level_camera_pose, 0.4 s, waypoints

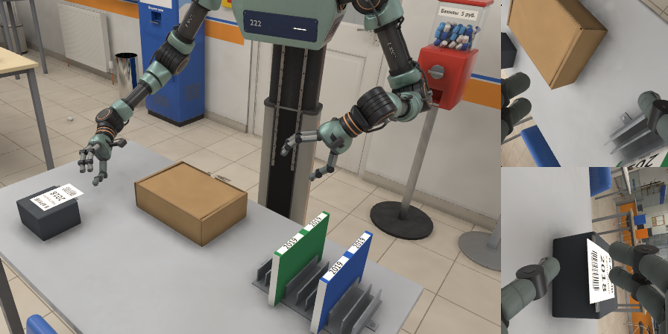R -430 638 1036, 2 30 -95, -23 -93 -29, 40, tips 0 -29 146, 12 27 146, -12 28 146. L 157 506 928, -66 74 12, 74 67 -6, 88, tips 0 53 145, 12 -51 147, -12 -53 147. Base. Camera 732, 3 49 87, 100 -6 0
R393660509502530405477407471040t500500500i500500500m500500500 L539627482434574512574567494088t500500500i500500500m500500500 B500500500

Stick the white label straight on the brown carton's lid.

R388663502502530405477407471026t500508500i500494500m500492500
